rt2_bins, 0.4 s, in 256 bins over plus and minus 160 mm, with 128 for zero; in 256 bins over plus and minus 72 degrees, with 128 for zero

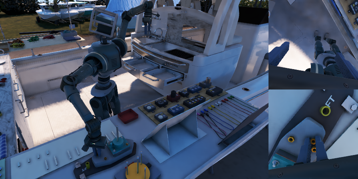R 287 -695 61, 0 0 -100, -99 -15 0, 12. L 312 276 536, 0 0 -100, 0 -100 0, 110. Base. Camera 689 -1257 865, -27 82 -51, 95 31 0

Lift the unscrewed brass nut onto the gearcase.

0 128 128 127 128 128 127 192 128 128 128 128 128 128 0 128 128 128
